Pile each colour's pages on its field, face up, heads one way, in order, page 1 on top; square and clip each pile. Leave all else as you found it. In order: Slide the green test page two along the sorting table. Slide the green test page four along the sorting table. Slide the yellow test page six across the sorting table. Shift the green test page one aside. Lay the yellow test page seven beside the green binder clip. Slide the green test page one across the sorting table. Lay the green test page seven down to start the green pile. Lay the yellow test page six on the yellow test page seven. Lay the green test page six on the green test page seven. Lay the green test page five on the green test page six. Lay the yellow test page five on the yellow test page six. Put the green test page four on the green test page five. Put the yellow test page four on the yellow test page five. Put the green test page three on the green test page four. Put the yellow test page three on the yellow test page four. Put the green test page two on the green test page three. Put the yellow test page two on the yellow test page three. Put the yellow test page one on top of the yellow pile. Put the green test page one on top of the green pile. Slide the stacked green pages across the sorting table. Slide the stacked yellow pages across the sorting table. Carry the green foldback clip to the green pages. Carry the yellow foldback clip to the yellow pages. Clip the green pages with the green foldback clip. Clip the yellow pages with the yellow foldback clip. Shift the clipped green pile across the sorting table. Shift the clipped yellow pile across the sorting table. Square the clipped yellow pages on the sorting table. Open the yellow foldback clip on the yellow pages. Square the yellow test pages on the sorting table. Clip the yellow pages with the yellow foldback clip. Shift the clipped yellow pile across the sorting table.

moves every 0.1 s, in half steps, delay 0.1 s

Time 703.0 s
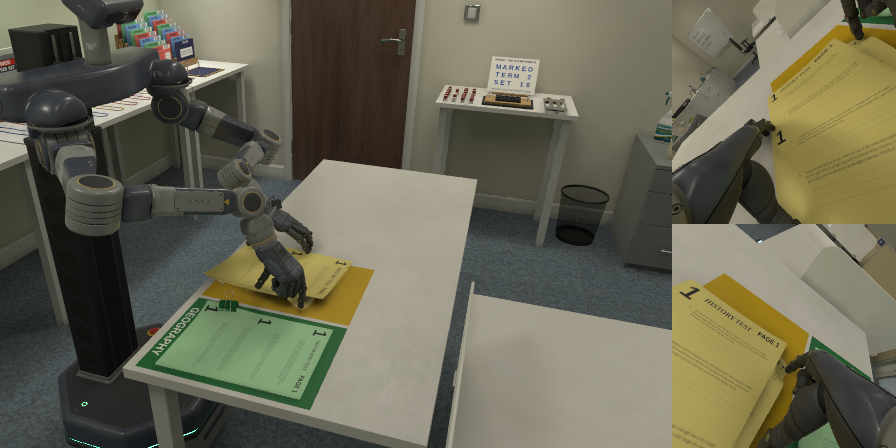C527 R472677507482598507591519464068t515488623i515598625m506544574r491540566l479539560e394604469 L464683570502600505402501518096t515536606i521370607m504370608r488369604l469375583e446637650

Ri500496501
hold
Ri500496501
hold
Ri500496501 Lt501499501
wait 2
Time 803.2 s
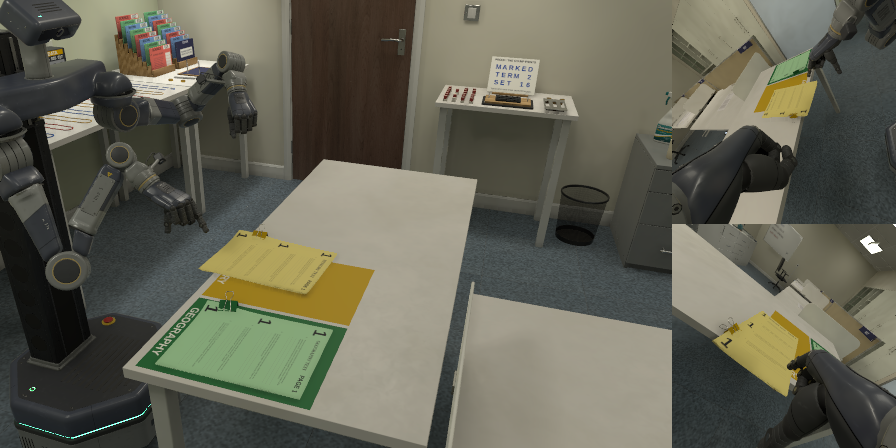C527 R406663559516599495593483469072t515488623i515606624m507544574r490540566l478539560e344675525 L426632652500600500459500591000t535435602i521458563m505460564r490463559l478463554e370628712

R489498467508500526500e536410385
R483502460510502533500e520410391
R482502461510502531500e506434428
R489498480505500518500e499468467
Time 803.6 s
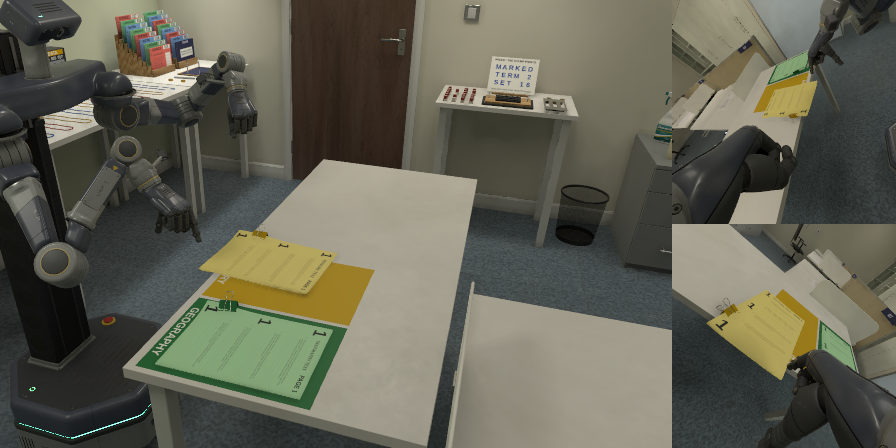C527 R402663551495600502594506467072t515488623i515606624m507544574r490540566l478539560e350659505 L426632652500600500459500591000t535435602i521458563m505460564r490463559l478463554e369628712

Re500492491
hold
hold
R498500499
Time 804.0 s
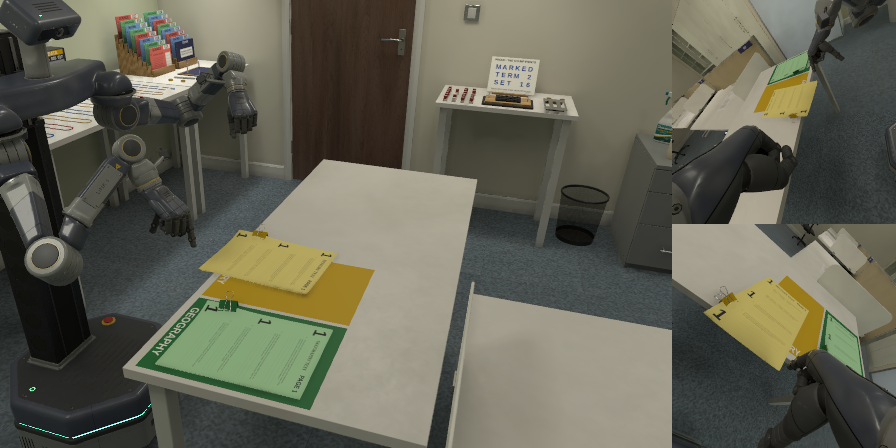C527 R401663549487599504594514468072t515488623i515606624m507544574r490540566l478539560e350654501 L426632652500600500459500591000t535435602i521458563m505460564r490463559l478463554e369628712

hold
B504500500
B514500500
B526499500
B537499500
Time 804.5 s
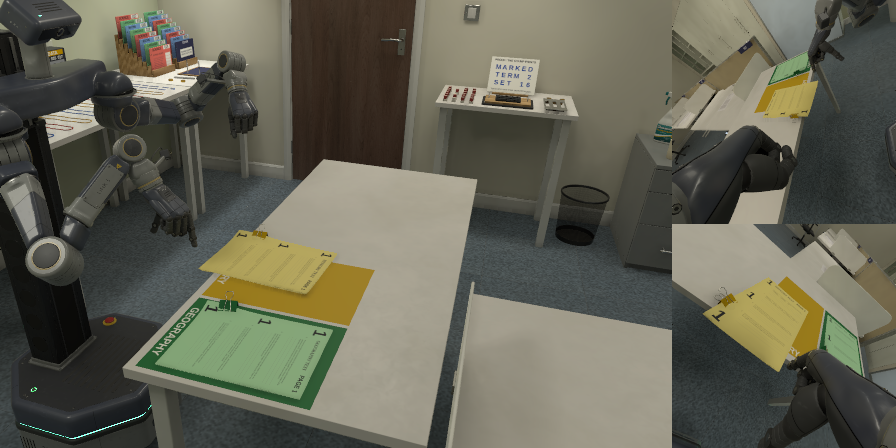C527 R402663548487599504594513468072t515488623i515606624m507544574r490540566l478539560e352655500 L428631652501600500459500591000t535435602i521458563m505460564r490463559l478463554e372628711

R504502495502500501500 B546499500
B551499500
B552499500
L496498500 B550499500
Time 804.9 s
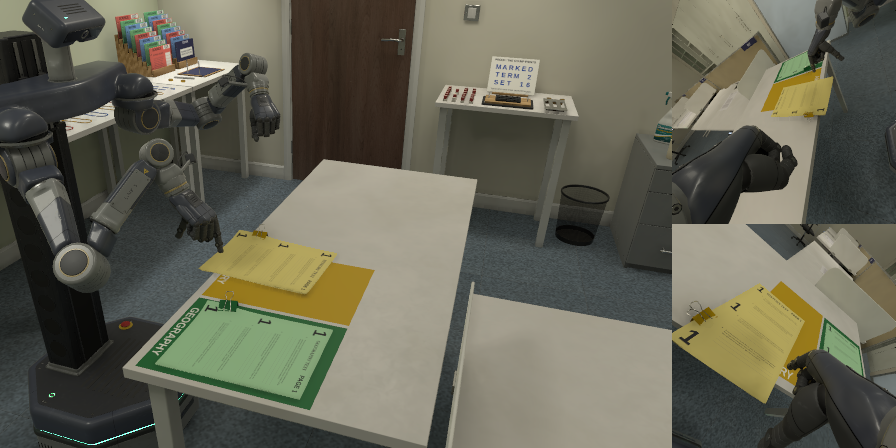C527 R422663542487599505594514468072t515488623i515606624m507544574r490540566l478539560e371655494 L447632646500600500459500591000t535435602i521458563m505460564r490463559l478463554e390628705

B546499500
B539499499
R496498500 B530500499
B518500500
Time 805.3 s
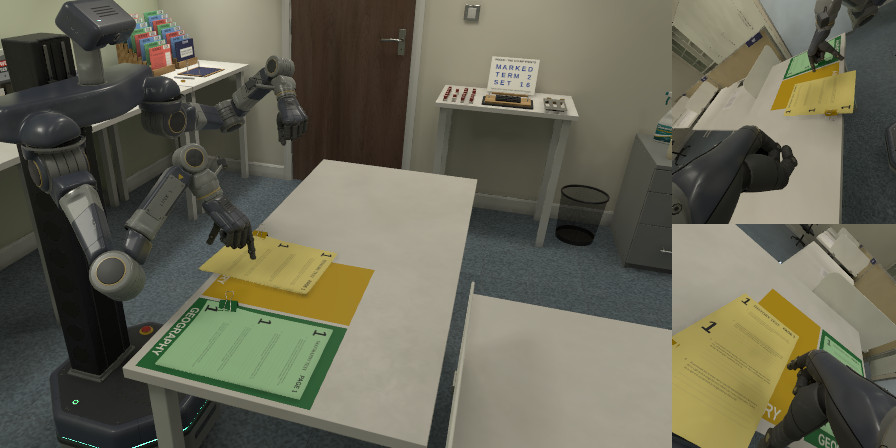C527 R441663536487599505594514468072t515488623i515606624m507544574r490540566l478539560e390655488 L467632639500600500459500591000t535435602i521458563m505460564r490463559l478463554e410628699

hold
hold
hold
hold
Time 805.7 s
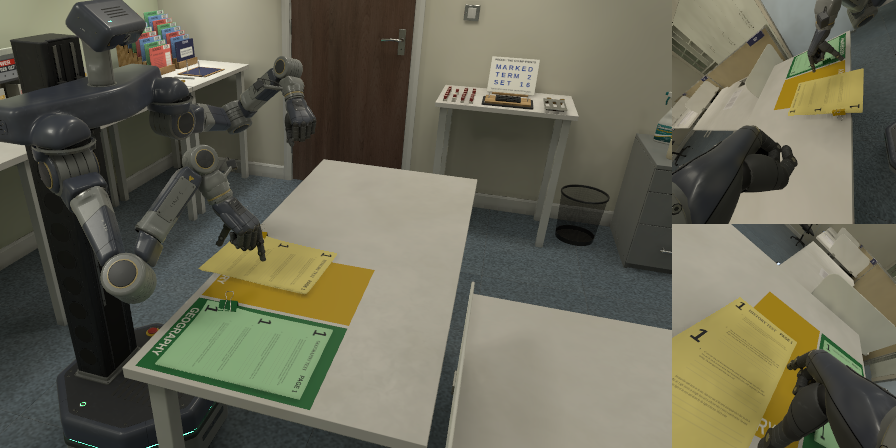C527 R445663535487599505594514468072t515488623i515606624m507544574r490540566l478539560e395655487 L471632638500600500459500591000t535435602i521458563m505460564r490463559l478463554e414628698

hold
hold
hold
hold
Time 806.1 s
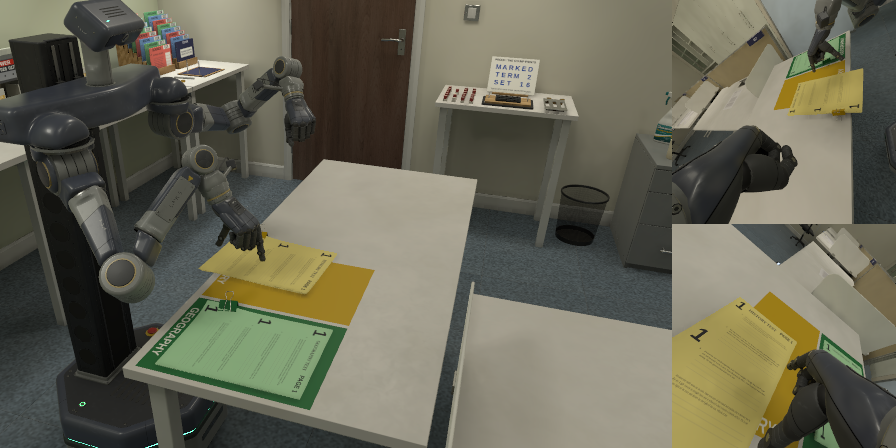C527 R446663535487599505594514468072t515488623i515606624m507544574r490540566l478539560e395655487 L471632638500600500459500591000t535435602i521458563m505460564r490463559l478463554e414628698

hold
Re501474478
Re501450459
Re500440456
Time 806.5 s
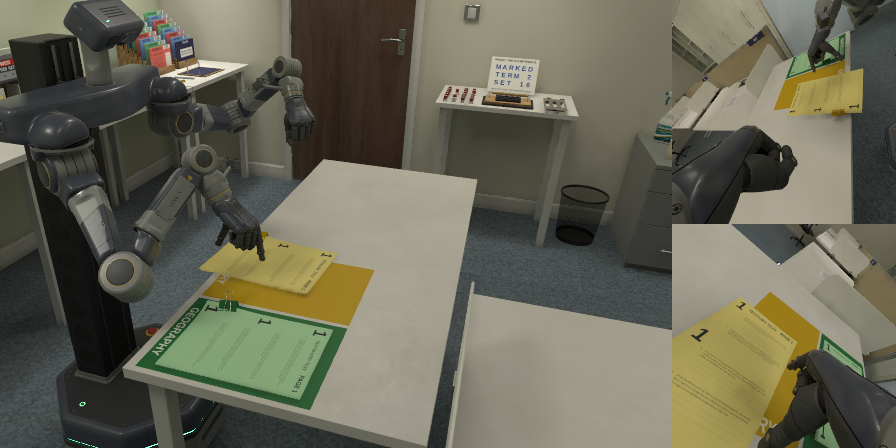C527 R445663535487599505594514468072t515488623i515606624m507544574r490540566l478539560e395653485 L471632638500600500459500591000t535435602i521458563m505460564r490463559l478463554e414628698

Re500436461
Re499432462
Re498430466
Re497432472
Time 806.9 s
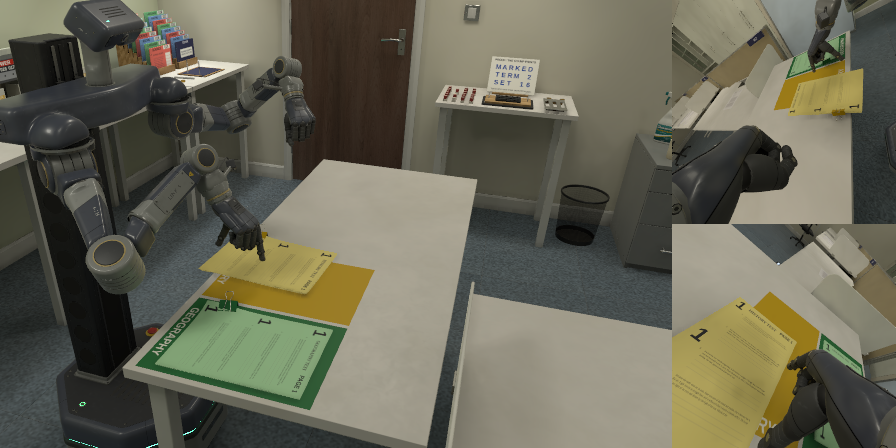C527 R445663535487599504594514468072t515488623i515606624m507544574r490540566l478539560e395638476 L471632638500600500459500591000t535435602i521458563m505460564r490463559l478463554e414628698

hold
Re498488495
hold
hold
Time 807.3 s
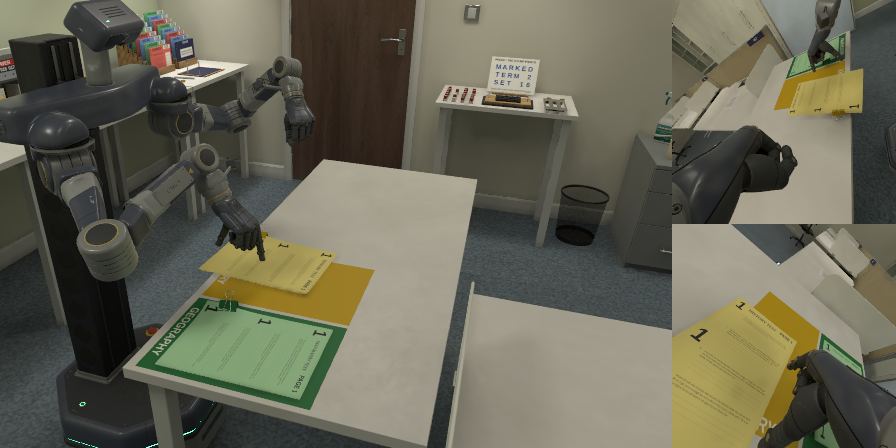C527 R445663535487599505594514467072t515488623i515606624m507544574r490540566l478539560e394629472 L471632638500600500459500591000t535435602i521458563m505460564r490463559l478463554e414628698

R502502505
R517510531495500496500
R531520559492500494500
R537526573491500491500e569496566
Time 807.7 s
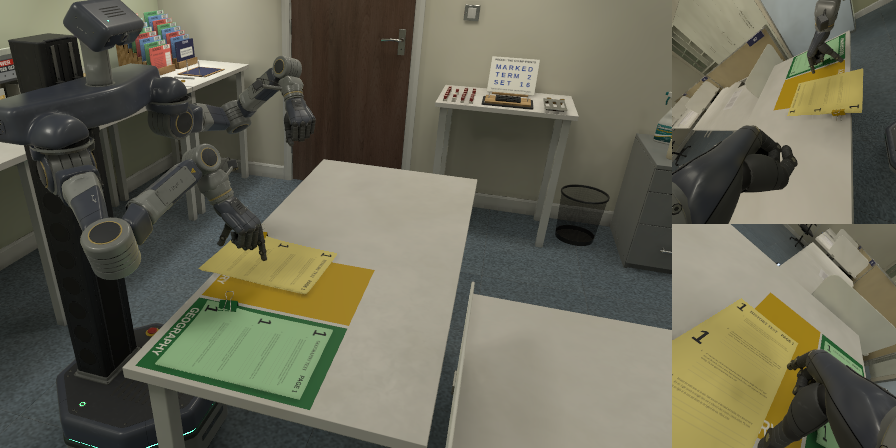C527 R447664537488599504594512467072t515488623i515606624m507544574r490540566l478539560e397629474 L471632638500600500459500591000t535435602i521458563m505460564r490463559l478463554e414628698

R537528573489500491500e565496570
R532532562491500491500e551500562
R523538547494500493500e533510549
R513538525e514514528
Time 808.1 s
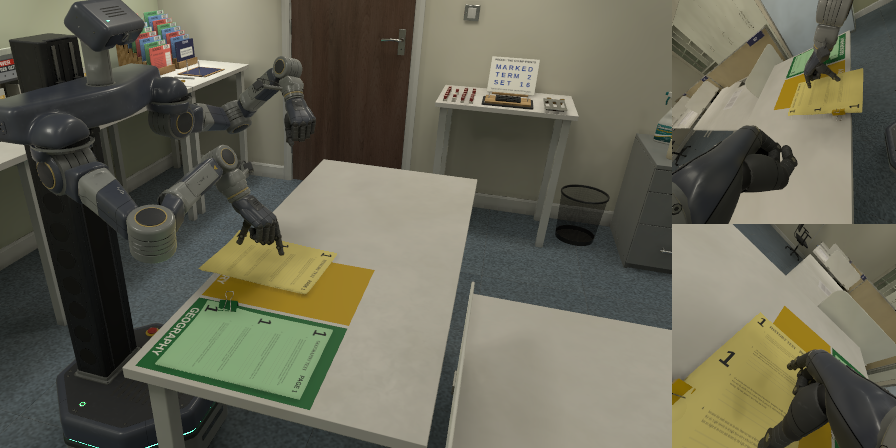C527 R456671553494600495594505467072t515488623i515606624m507544574r490540566l478539560e411629489 L471632639500600500459500591000t535435602i521458563m505460564r490463559l478463554e414628698

R503536508
R498530499
R499522497
R504510491
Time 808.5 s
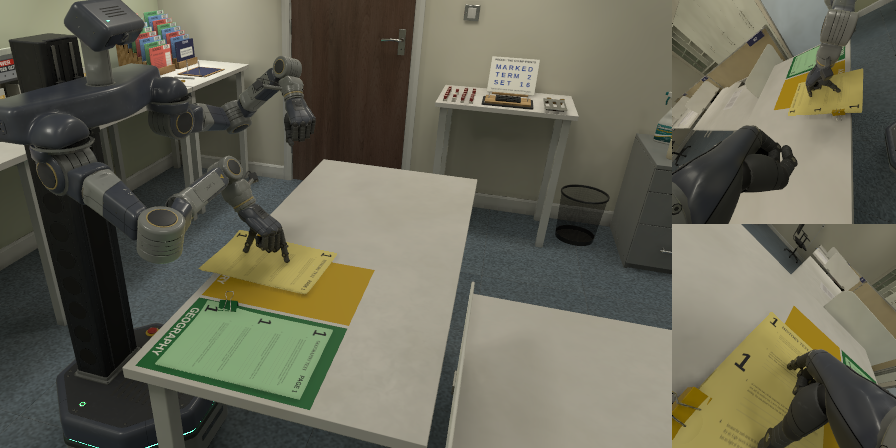C527 R458679556495600495594503467072t515488623i515606623m507544574r490540566l478539560e413632492 L471632638500600500459500591000t535435602i521458563m505460564r490463559l478463554e414628698

R509508480499498502500i501498501
R516508470
R518508464501498503500i502498501
R521508463e485494476
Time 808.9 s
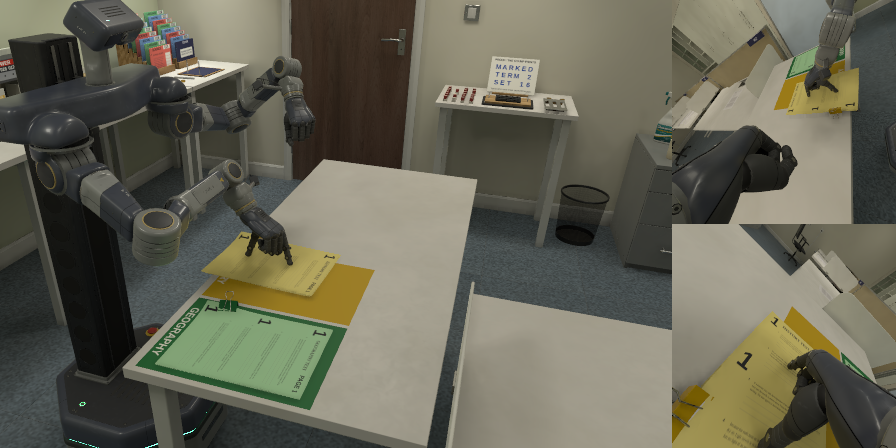C527 R460679553497600494595501468073t515488623i514607623m507544574r490540566l478539560e411632490 L471632639500600500459500591000t535435602i521458563m505460564r490463559l478463554e414628698

R521508461500498504500i502498501
R520508461500498504500
R520508461501498503500
R520508461501498503500i500497501
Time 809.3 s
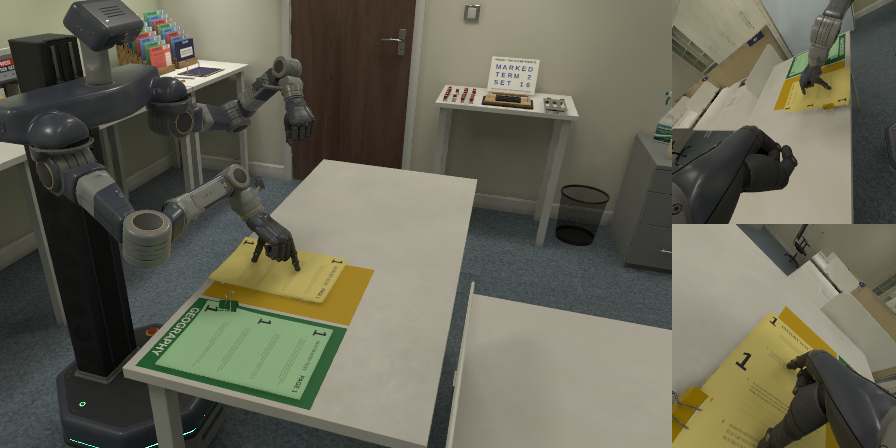C527 R466679546497600494595501470073t515488623i516607623m507544574r490540566l478539560e408631485 L471632638500600500459500591000t535435602i521458563m505460564r490463559l478463554e414628698

R520508461500498504500
R520508461500498504500
R519508462
R517508466500498504500e490494487
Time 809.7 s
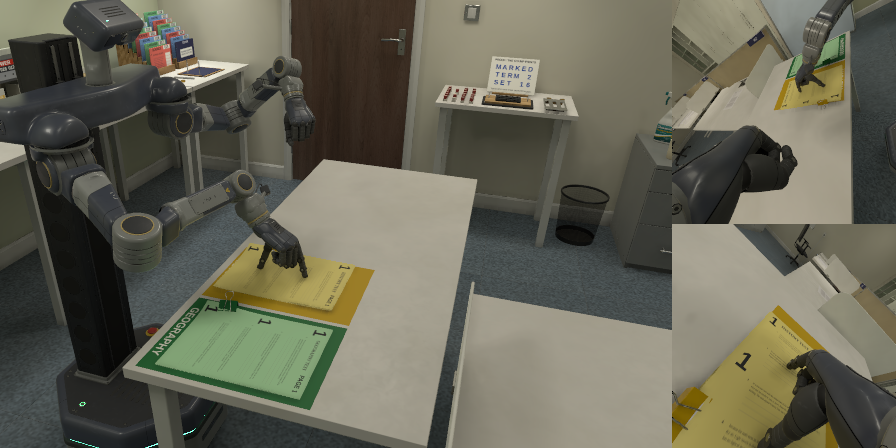C527 R471679538498600493596501472073t515487623i516606624m507544574r490540566l478539560e404631481 L471632638500600500459500591000t535435602i521458563m505460564r490463559l478463554e414628698

R512508473i500497501
R505500483t501501500
R499492493
R497480497
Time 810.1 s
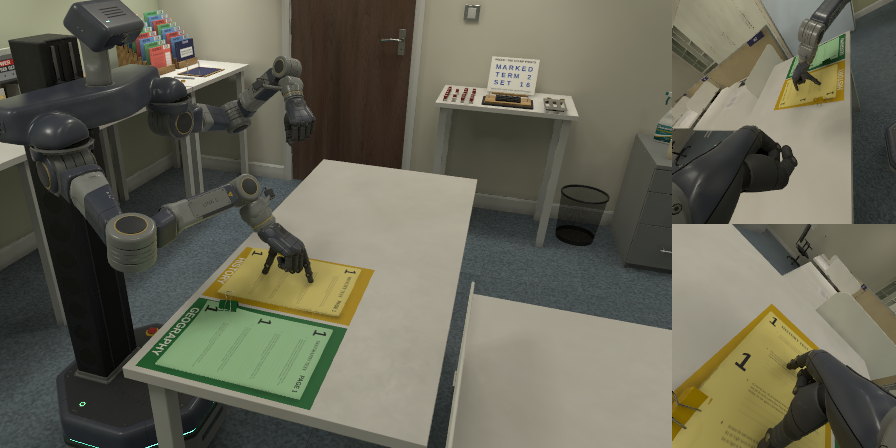C527 R474679533497600493596501473072t515488623i516606624m507544574r490540566l478539560e403629479 L471632638500600500459500591000t535435602i521458563m505460564r490463559l478463554e414628698

R496468498502500501500t499500500
R494452499t499499500i500501500
R490440493i500502499e500466491
R475440478501500503500
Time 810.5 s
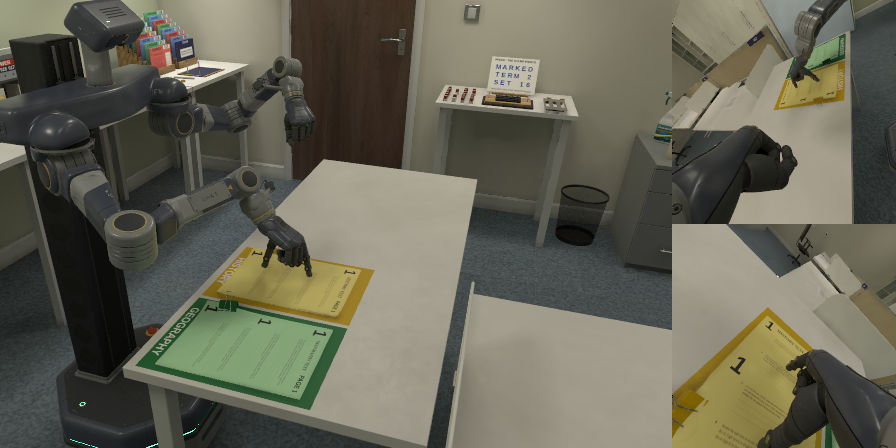C527 R474673533496600494596502473071t515488623i516604624m507544574r490540566l478539560e403627479 L471632638500600500459500591000t535435602i521458563m505460564r490463559l478463554e414628698

R457446464503502503500
R443452451505502504500
R436454443505502504500
R432454441505502504500e434484456
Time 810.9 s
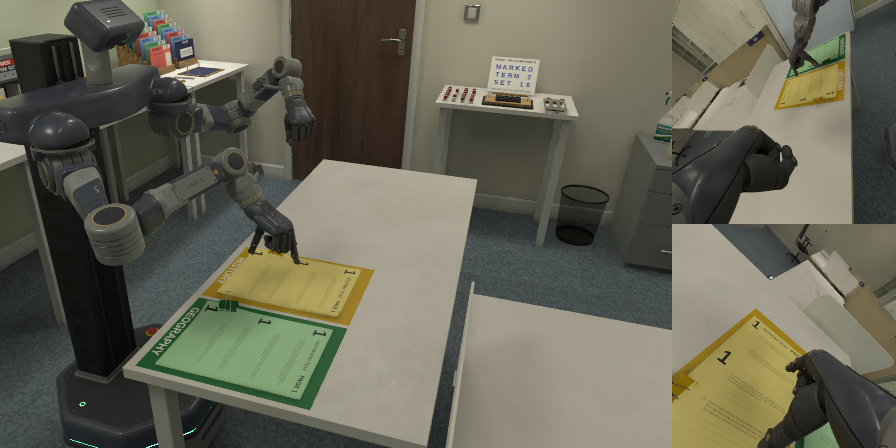C527 R465661526494600496596505472070t515487623i516601625m507544574r490540566l478539560e397621472 L471632638500600500459500591000t535435602i521458563m505460564r490463559l478463554e414628698

R432454441505504504500e429484458
R432454441505504504500e427488463
R432456441505502504500e426494469 L498500499
R432456441504502506500e426492474
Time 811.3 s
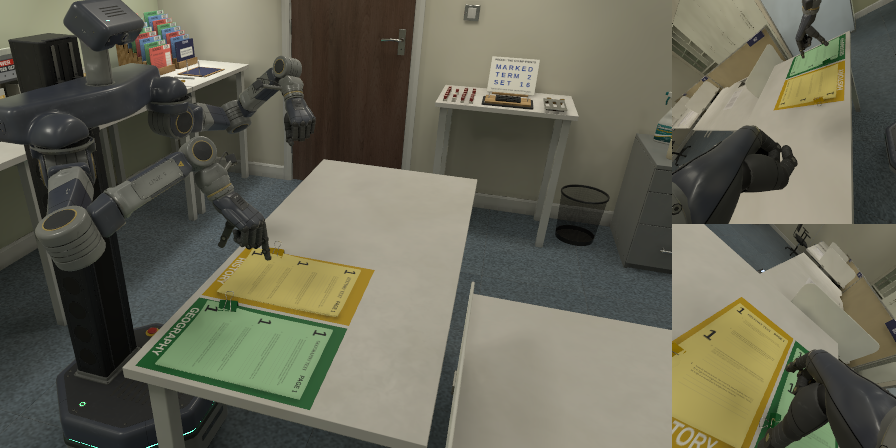C527 R451650513492600500595508470070t515487623i516601625m507544574r490540566l478539560e381618463 L471632638500600500459500591000t535435602i521458563m505460564r490463559l478463554e414628698

R432454441504502506500e425494478
R432454441505502504500e422494483
R437458446505502504500
R462474468
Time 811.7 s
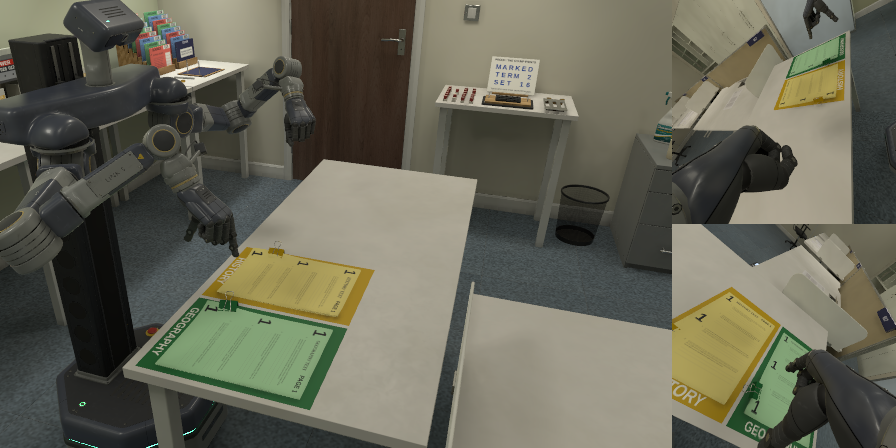C527 R436640500488599503594512468070t515487623i516601625m507544574r490540566l478539560e363617457 L471632638500600500459500591000t535435602i521458563m505460564r490463559l478463554e414628698

R487492490
hold
hold
hold
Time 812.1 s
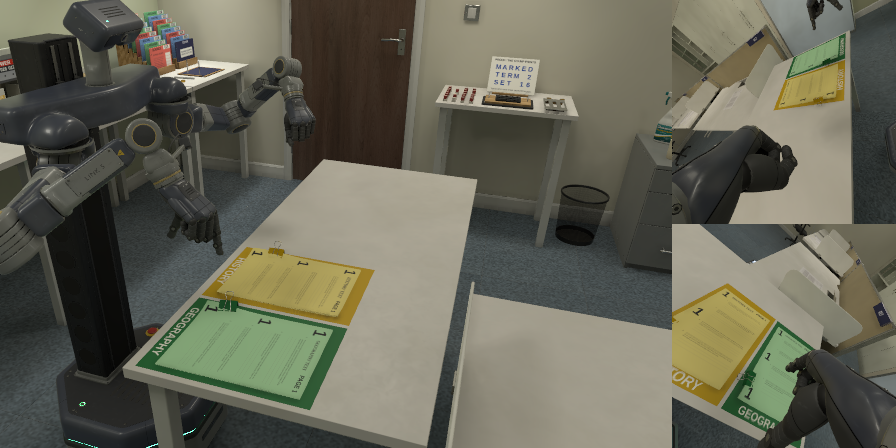C527 R431637496487599505594514468070t515487623i516601625m507544574r490540566l478539560e358617457 L471632638500600500459500591000t535435602i521458563m505460564r490463559l478463554e414628698

hold
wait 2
Lt499502501i500502504
Lt499514513i500506525m500502512r500502504l500500501
Lt497540523i501488552m500490540r500504524l502505511
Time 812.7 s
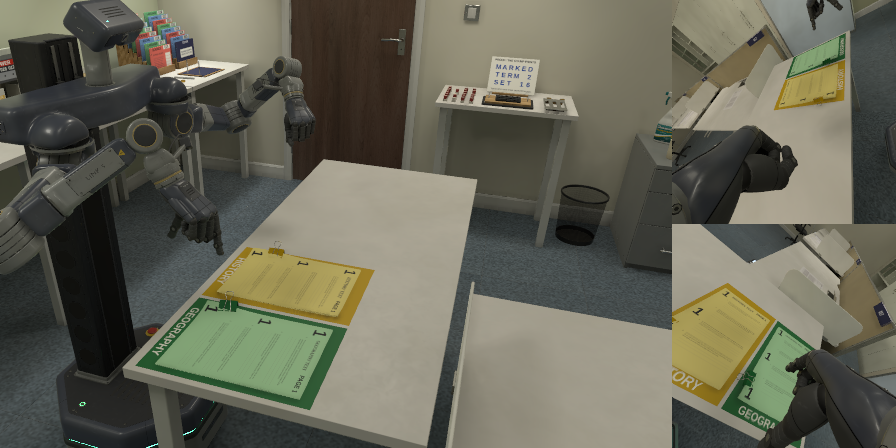C527 R431637496487599505594514468070t515487623i516601625m507544574r490540566l478539560e358617457 L471632638500600500459500591000t535436603i520460565m505460564r490463559l478463554e414628698

Lt487562521i502450558m499459557r498475557l500494540
Lt487558509i503436538m499435546r496440558l496460553
Lt486541499i500447509m499444522r498429536l493430534
Lt490521496m499470504l496443510
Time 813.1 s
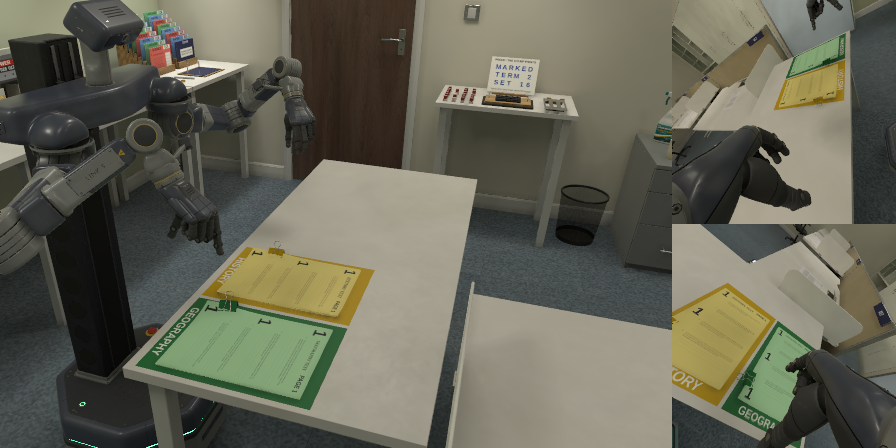C527 R431637496487599505594514468070t515487623i516601625m507544574r490540566l478539560e358617457 L471632638500600500459500591071t524498626i523410627m505414625r487428622l478445605e414628698

Li498490498m500489500r501480498l496468494
Lr500493498l499489496
Ll499494497
hold
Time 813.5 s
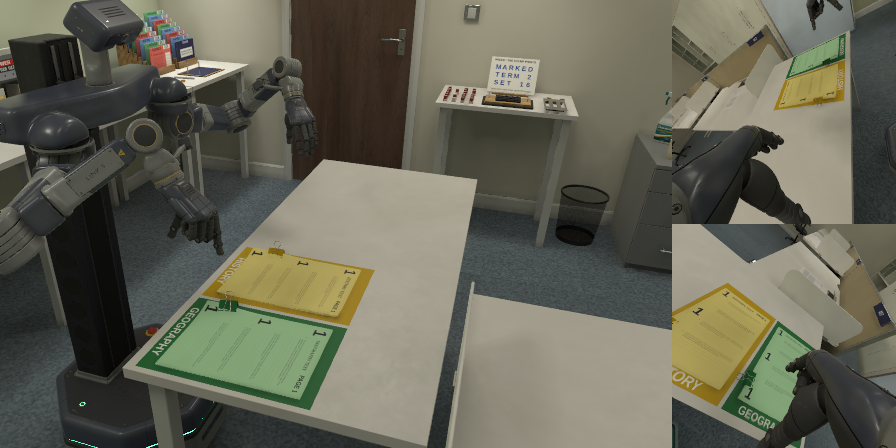C527 R431637496487599505594514468070t515487623i516601625m507544574r490540566l478539560e358617457 L471632638500600500459500591096t516512623i521395625m504394626r488394622l472397603e414628698

hold
hold
hold
hold
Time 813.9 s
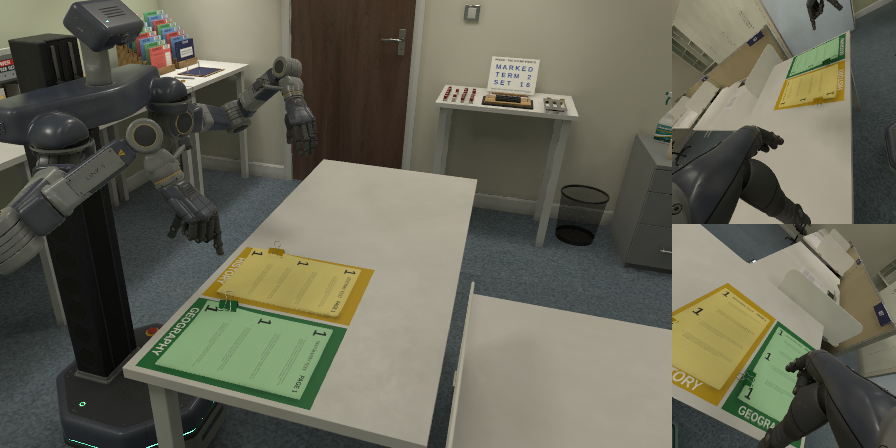C527 R431637496487599505594514468070t515487623i516601625m507544574r490540566l478539560e358617457 L471632638500600500459500591096t516512623i521395625m504394626r488393621l472397603e414628698

hold
hold
hold
hold
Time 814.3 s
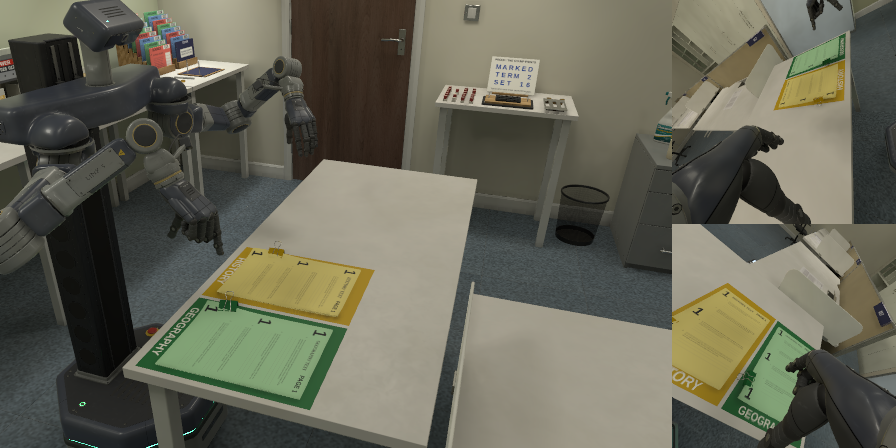C527 R431637496487599505594514468070t515487623i516601625m507544574r490540566l478539560e358617457 L471632638500600500459500591096t516512623i521395625m504394626r488393621l472397603e414628698

done
